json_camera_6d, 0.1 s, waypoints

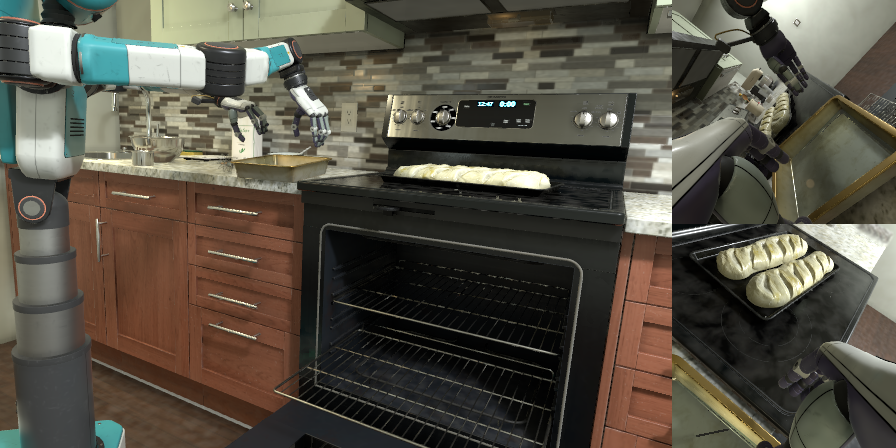R -74 -240 1307, -22 85 48, 89 38 -27, 59, tips 15 10 122, 21 85 123, 4 85 123, -12 86 120, -28 86 105. L -266 -281 1485, 33 92 18, -85 21 49, 59, tips 15 -11 122, 21 -85 123, 4 -85 123, -12 -85 120, -28 -86 105. Camera 752, 4 -98 -18
{"right": {"position": [-0.074, -0.240, 1.307], "rotation": [0.409, -0.373, 0.833, 0.887, 0.378, -0.266], "gripper": 0.059, "thumb": [0.015, 0.010, 0.122], "index": [0.021, 0.085, 0.123], "middle": [0.004, 0.085, 0.123], "ring": [-0.012, 0.086, 0.120], "little": [-0.028, 0.086, 0.105]}, "left": {"position": [-0.266, -0.281, 1.485], "rotation": [-0.416, 0.320, -0.851, -0.846, 0.207, 0.491], "gripper": 0.059, "thumb": [0.015, -0.011, 0.122], "index": [0.021, -0.085, 0.123], "middle": [0.004, -0.085, 0.123], "ring": [-0.012, -0.085, 0.120], "little": [-0.028, -0.086, 0.105]}}

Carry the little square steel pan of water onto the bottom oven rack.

{"right": {"position": [-0.066, -0.240, 1.344], "rotation": [0.460, -0.387, 0.799, 0.863, 0.406, -0.301], "gripper": 0.060, "thumb": [0.015, 0.010, 0.121], "index": [0.021, 0.085, 0.122], "middle": [0.004, 0.085, 0.123], "ring": [-0.012, 0.086, 0.120], "little": [-0.028, 0.086, 0.106]}, "left": {"position": [-0.272, -0.276, 1.490], "rotation": [-0.470, 0.333, -0.818, -0.804, 0.222, 0.552], "gripper": 0.060, "thumb": [0.015, -0.010, 0.122], "index": [0.021, -0.085, 0.122], "middle": [0.004, -0.086, 0.123], "ring": [-0.012, -0.085, 0.120], "little": [-0.028, -0.086, 0.106]}}
